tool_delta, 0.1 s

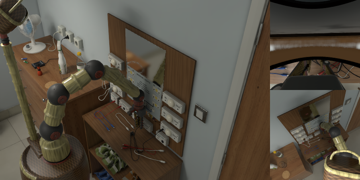R 28 1426 1473, 4 100 4, 64 1 -77, 24. Base. Camera 1513, 0 60 80, 100 0 0

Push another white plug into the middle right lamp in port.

R495502490 B500500500
